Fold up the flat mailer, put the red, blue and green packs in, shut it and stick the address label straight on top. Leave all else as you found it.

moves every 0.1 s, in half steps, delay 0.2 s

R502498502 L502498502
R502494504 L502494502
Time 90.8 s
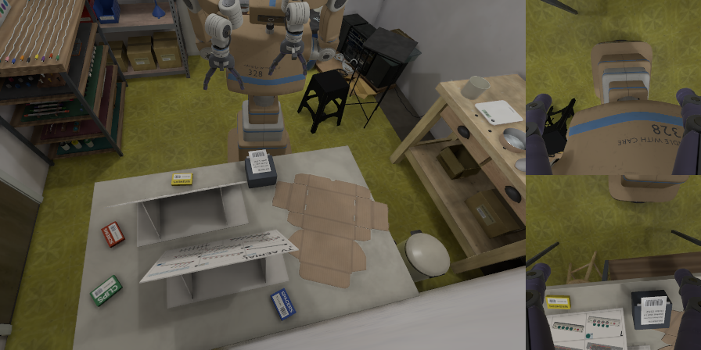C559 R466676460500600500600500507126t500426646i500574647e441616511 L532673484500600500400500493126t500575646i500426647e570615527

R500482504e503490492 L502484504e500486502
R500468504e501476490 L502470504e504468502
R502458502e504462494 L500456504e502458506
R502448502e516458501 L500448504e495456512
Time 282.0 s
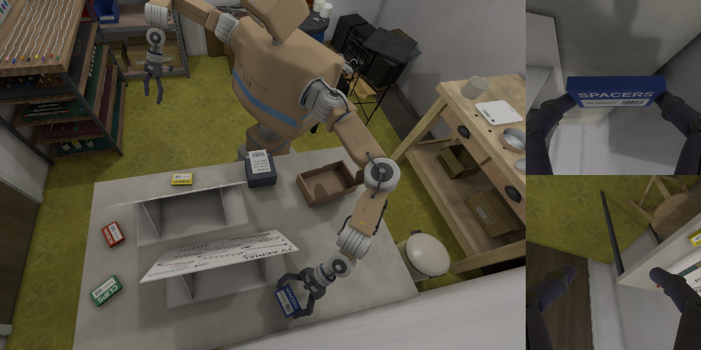C559 R383699468478585453574483435077t500453646i500546647e406639556 L529723273442574466551500414079t500550646i500455646e593650347

R412526567503490516500 L520436524
R413526565501490516500 L518440521502498500500
R419524560501492514500 L515450519502496500500
R426520554501494514500 L513460517
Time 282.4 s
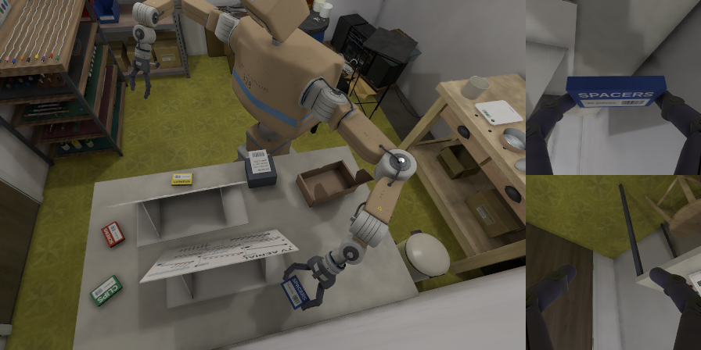C559 R363705483472583452580492440077t500453646i500546647e411646563 L533710278443574464553500415079t500550646i500455646e601649351

R447512538501494510500 L509472511500498500500
R466508523501496508500 L506482506
R485500509 L504490502
hold
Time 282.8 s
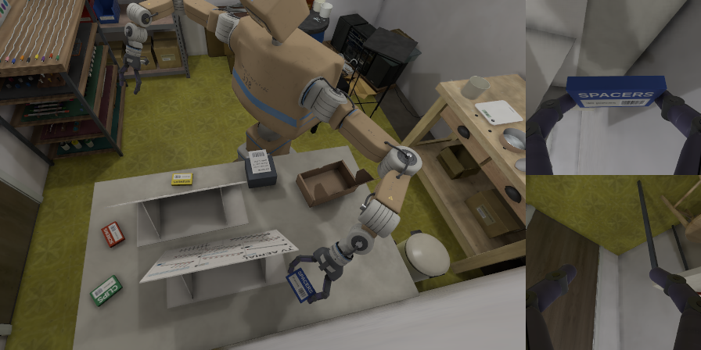C559 R350709492469581451583498444077t500453646i500546647e411647564 L536703281444574463555500416079t500550646i500455646e603649353

hold
hold
R502498502
hold
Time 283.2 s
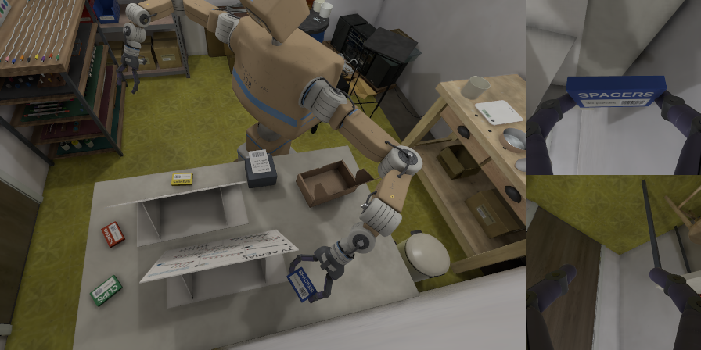C559 R348710493467581451583500445077t500453646i500546647e411647564 L536702281444574463555500416079t500550646i500455646e603649353

R504498500
R504498500
hold
L502498502
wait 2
B500499505
B501497516
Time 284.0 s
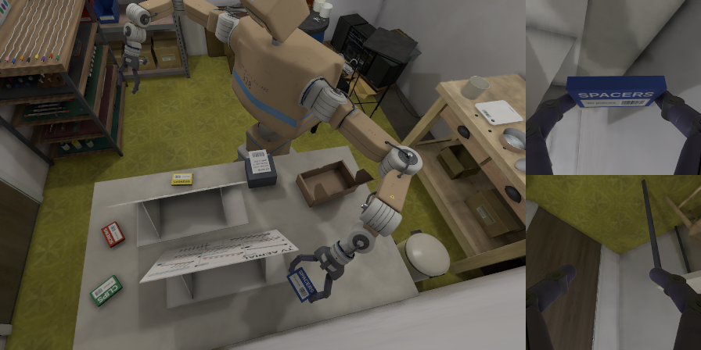C559 R348710493467581451583500445077t500453646i500546647e412647564 L536702281444574463555500416079t500550646i500455646e603649353

B502494528
B503492538
B503490547
B504489557
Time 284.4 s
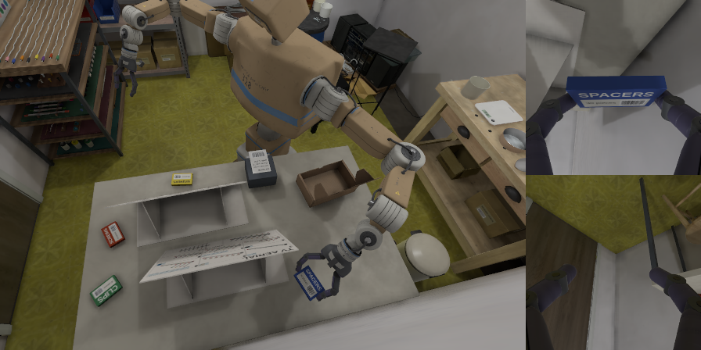C559 R345710484470581449587500450077t500453646i500546647e402647557 L546702283447574460560500420079t500550646i500455646e610649361

B505487564
B505486570
B505485575
B506485576
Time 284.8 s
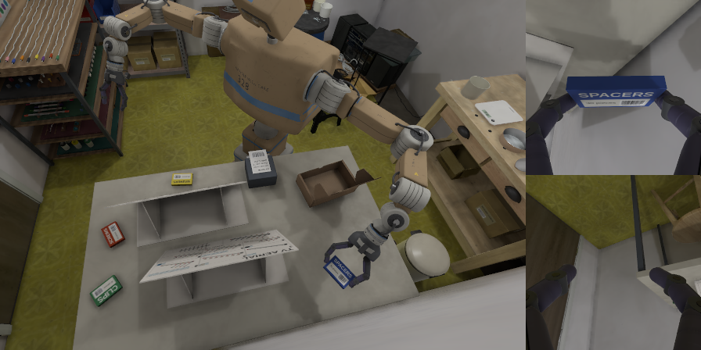C559 R341710460479581445593500464077t500453646i500546647e388647542 L570702291453574452571500430079t500550646i500455646e620649377

B506484579
B506485577
B505485573
B505486569
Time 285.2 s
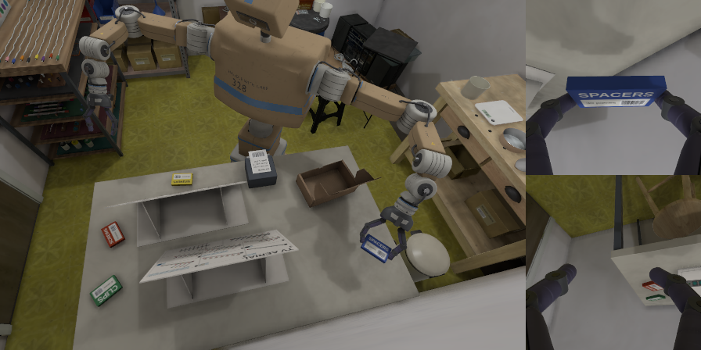C559 R342710417494581441599500489077t500453646i500546647e364647505 L607702315467574442587500451079t500550646i500455646e634649414

B505487564
B504489556
L500498500 B503491546
B503493536
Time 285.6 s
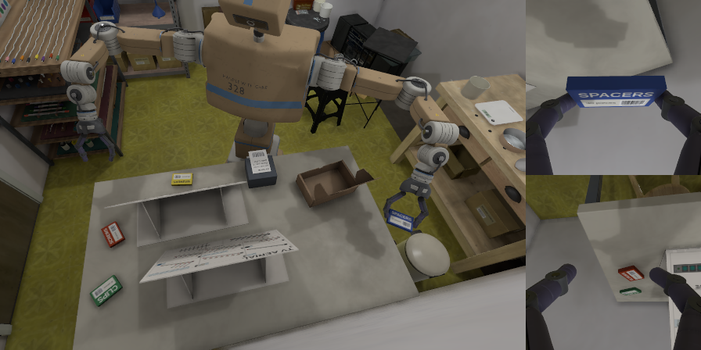C559 R350710388505581441600500508077t500453646i500546647e356647483 L629702336478574437595500468079t500550646i500455646e637649435

B502495527
B501497514
B500497506
B499491508
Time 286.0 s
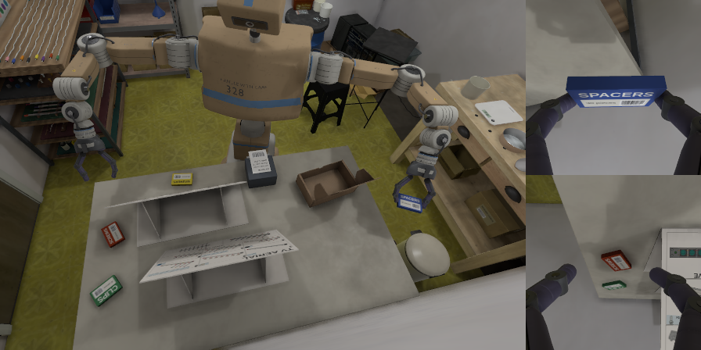C559 R358710370512581442598500520077t500453646i500546647e352647465 L641702352486574435598500480079t500550646i500455646e637649451

B499481518
B499470529
B499459538
B500452545
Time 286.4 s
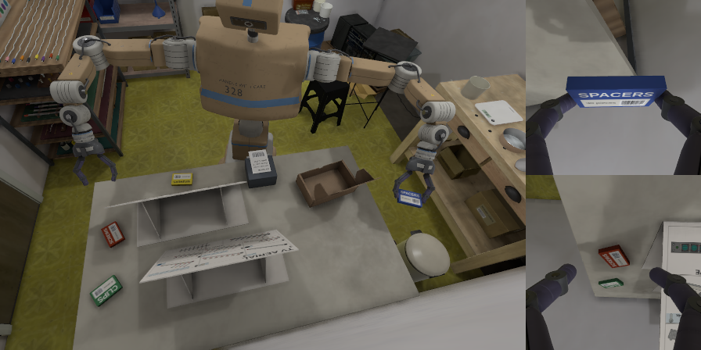C559 R358709367513581443597500523077t500453646i500546647e349647461 L641703357488574434598500483079t500550646i500455646e634649456

B500445552
B500439557
B500436560
B501434563
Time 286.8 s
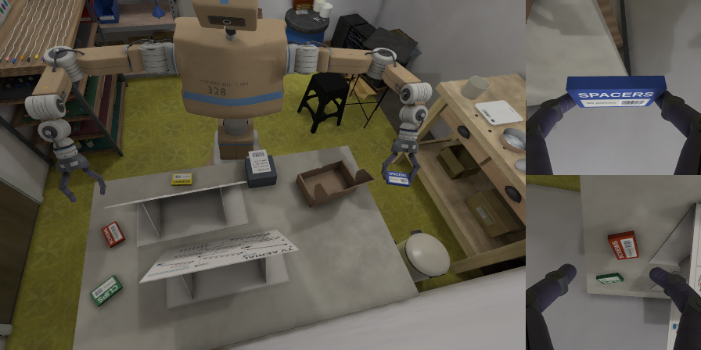C559 R351710347522581445593500538077t500453646i500546647e326647436 L633702382499574433600500498079t500550646i500455646e607649482

B501435562
B500438559
B500441557
B500447550
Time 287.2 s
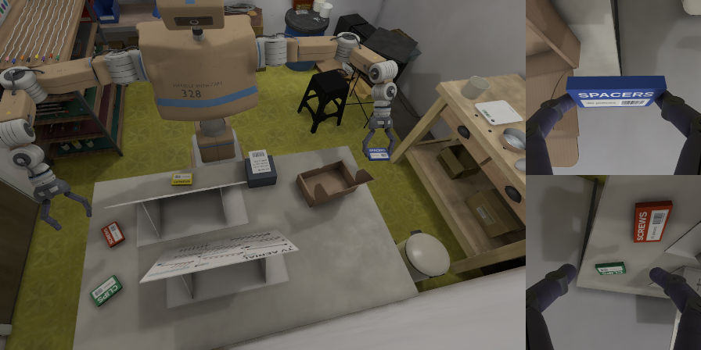C559 R349710326531581450585500552077t500453646i500546647e311647413 L621702407510574434599500515079t500550646i500455646e584649498

B500455543
B499465533
B499474525
B500485514
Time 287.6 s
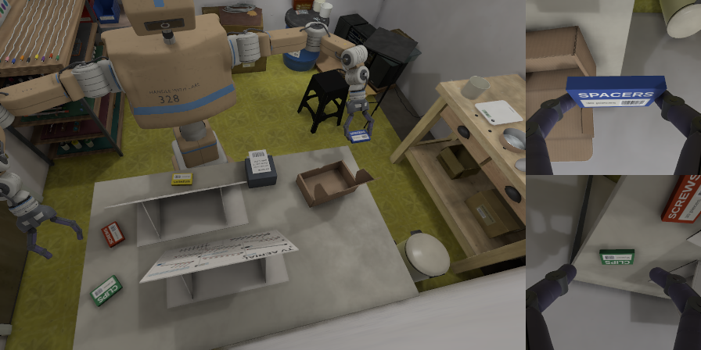C559 R350710304539581456575500566077t500453646i500546647e298647382 L605702429521574437595500531079t500550646i500455646e551649515

hold
hold
hold
hold
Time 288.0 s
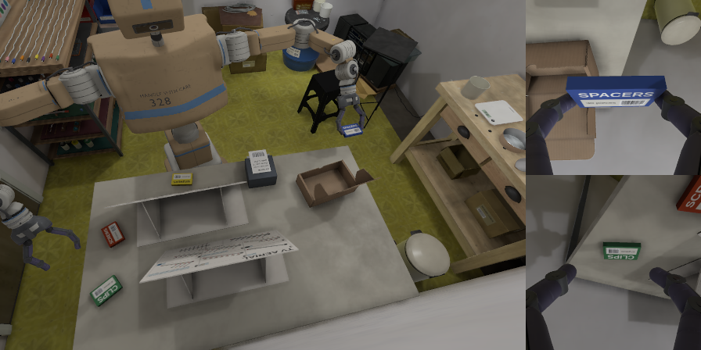C559 R351710300540581457573500569077t500453646i500546647e297647378 L601702434523574437594500534079t500550646i500455646e546649516

hold
hold
hold
hold
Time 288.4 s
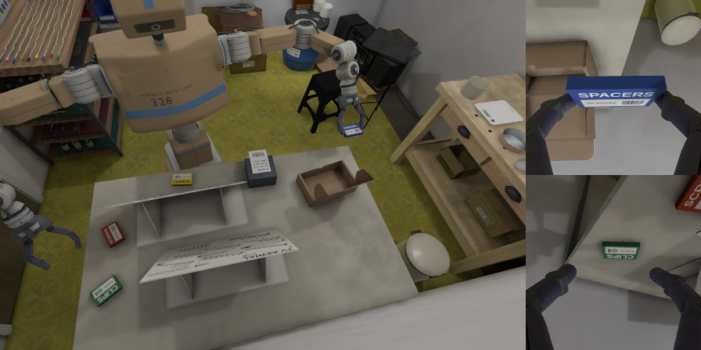C559 R351710300540581457573500569077t500453646i500546647e297647378 L601702434523574437594500534079t500550646i500455646e546649516

R502498500t500490500i500510500 L491500491
R506500496t500485500i500515500 L480504478
R513504491 L463508457
R519508487 L449514438500498500500
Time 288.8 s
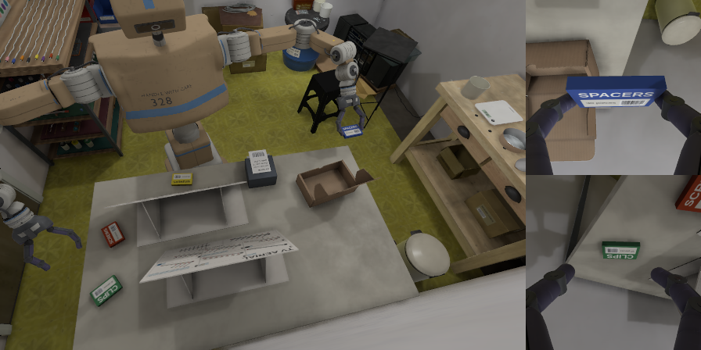C559 R352710300540581457573500568086t500448647i500551647e297647378 L600703432523574437594500534079t500550646i500455646e546649516

R521510484 L438518423
R526510480500498500500 L430520416
R530512478 L425520410498498500500
R530512480 L430520414
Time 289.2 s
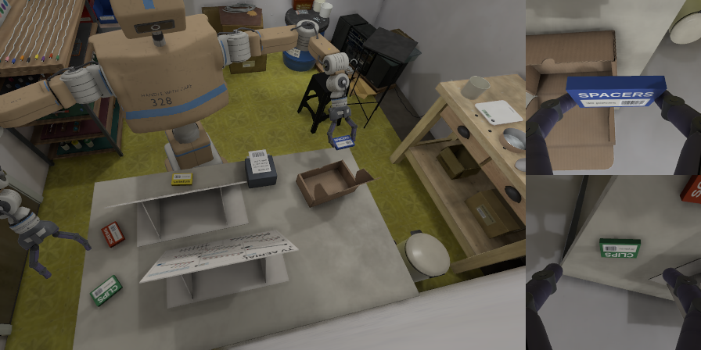C559 R356712296540581457573500569106t500438646i500561647e300646374 L589707417524575438594500535079t500550646i500455646e548648512

R530510480 L438524417e514488421
R528510480 L454526424
R530510480498498500500 L475530432
R529510482 L494536443
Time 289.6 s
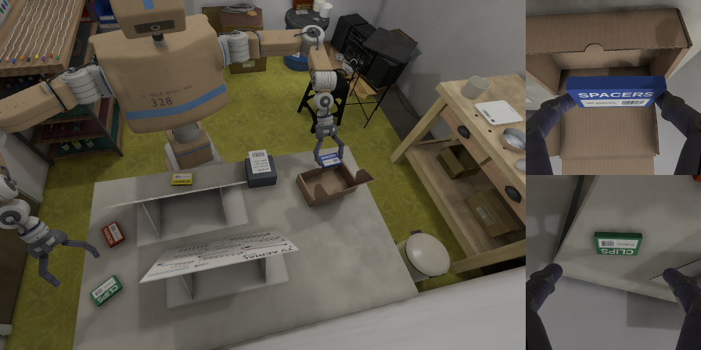C559 R364716290541581458572500569106t500438646i500561647e307646367 L574713396524574438593500536079t500550646i500455646e552646493

R525508484 L507542458
R521506488500500500500 L510548471
R515502491 L507552483
R508502497 L505554490
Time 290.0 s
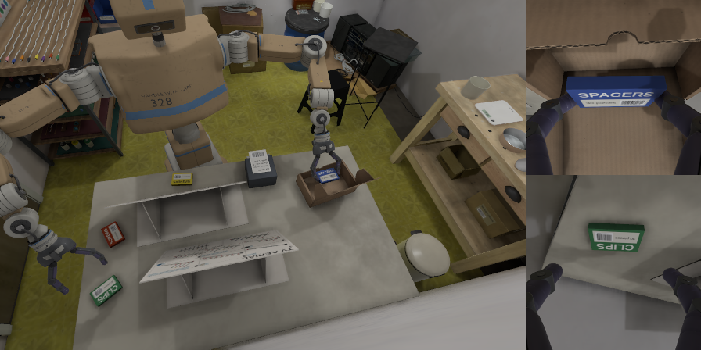C559 R370719286541581458571500570106t500438646i500561647e313646362 L574723386524575438593500536079t500550646i500455646e552649481

R504500500 L504548494
L502540498
L500532500e496512480
L502520502
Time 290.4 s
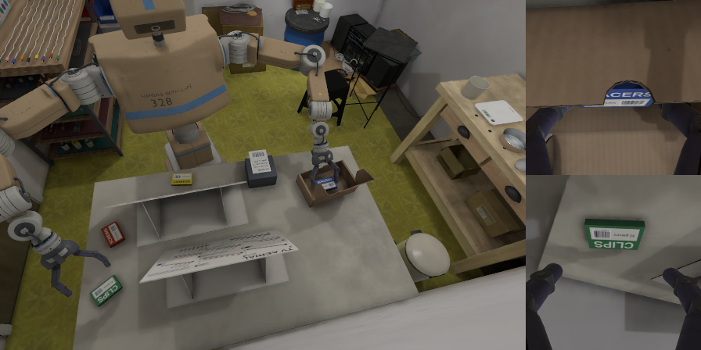C559 R371719285541581458571500570106t500438646i500561647e315647361 L575735383524574438593500536079t500550646i500455646e551654476

L500510502
L500506502
hold
R500496502 L498498502500498500500
